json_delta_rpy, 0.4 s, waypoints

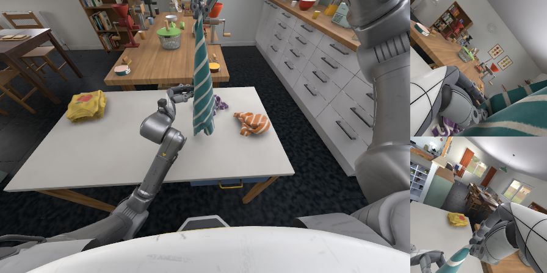R 598 -32 1323, 7 32 -95, 45 83 31, 0, tips 17 40 134, 25 53 135, 7 56 137, -11 51 132. L 622 4 1075, 49 -87 -6, -87 -49 0, 7, tips 17 -39 134, 25 -62 136, 6 -61 135, -12 -60 131. Base. Camera 129 -7 1412, 60 -5 -80, -9 -100 0

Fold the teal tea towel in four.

{"right": {"position": {"x": 0.1, "y": 0.0, "z": 0.1}, "rotation": {"roll": -0.1, "pitch": 0.0, "yaw": 0.0}, "thumb": {"thumb_x": 1.6, "thumb_y": 18.9, "thumb_z": -6.8}, "index": {"index_x": -2.4, "index_y": -9.3, "index_z": -3.9}, "middle": {"middle_x": -0.5, "middle_y": -6.9, "middle_z": -3.7}, "ring": {"ring_x": 0.0, "ring_y": -0.1, "ring_z": -0.7}}, "left": {"position": {"x": -0.9, "y": 0.9, "z": 0.7}, "rotation": {"roll": 0.5, "pitch": -0.1, "yaw": -0.5}, "grip": 0.00, "thumb": {"thumb_x": 1.1, "thumb_y": -5.7, "thumb_z": 0.0}, "index": {"index_x": 0.1, "index_y": 8.9, "index_z": -0.8}, "middle": {"middle_x": 0.0, "middle_y": 7.6, "middle_z": 0.0}, "ring": {"ring_x": 0.0, "ring_y": 8.1, "ring_z": 0.0}}, "base": {"forward": -0.2, "left": -0.5, "turn_left": 0.0}}
